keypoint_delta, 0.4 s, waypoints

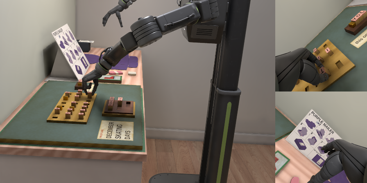R -126 243 2006, 0 100 0, -100 0 0, 81, tips 13 -10 103, 18 89 104, 3 90 105, -11 90 102, -24 88 86. L -188 490 1500, 0 100 0, 100 0 0, 6, tips 13 -26 104, 13 -51 105, 5 -37 59, -8 -34 52, -17 -33 48. Base. Camera 1343, 2 30 95, 100 -6 0

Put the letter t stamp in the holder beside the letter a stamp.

R500500500 L500457496515498488527501498t501487496i502512496m500500495r500500497l500499497 B500500500
